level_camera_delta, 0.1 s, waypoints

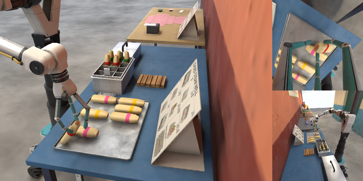R -235 588 771, 17 98 -5, -96 18 21, 49, tips 0 -30 200, 27 16 200, -27 15 200. Base. Camera 689, -1 49 87, 100 1 0

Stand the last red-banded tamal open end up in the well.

R453489511501500499484t500502500i494499499m505499499 B500499500
